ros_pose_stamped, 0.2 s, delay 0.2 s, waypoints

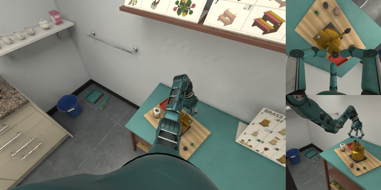R 573 -68 235, -1 0 -100, 19 98 -1, 38, tips 0 -28 136, 24 14 136, -24 14 136. Base. Camera 100 27 918, 58 22 -78, 35 -93 0
pose: {position: {x: 0.5732, y: -0.0682, z: 0.2348}, orientation: {x: -0.094, y: -0.996, z: 0.003, w: 0.003}}
gripper: {position: 0.0383}
thumb: {thumb_x: 0.0000, thumb_y: -0.0275, thumb_z: 0.1361}
index: {index_x: 0.0240, index_y: 0.0138, index_z: 0.1360}
middle: {middle_x: -0.0236, middle_y: 0.0136, middle_z: 0.1362}
base: {forward: 0.0000, left: 0.0000, turn_left: 0.000}

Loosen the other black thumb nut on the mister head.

pose: {position: {x: 0.5999, y: -0.0508, z: 0.2123}, orientation: {x: -0.106, y: -0.994, z: 0.001, w: -0.002}}
gripper: {position: 0.0379}
thumb: {thumb_x: 0.0000, thumb_y: -0.0269, thumb_z: 0.1364}
index: {index_x: 0.0237, index_y: 0.0138, index_z: 0.1351}
middle: {middle_x: -0.0234, middle_y: 0.0136, middle_z: 0.1354}
base: {forward: 0.0002, left: 0.0000, turn_left: 0.001}
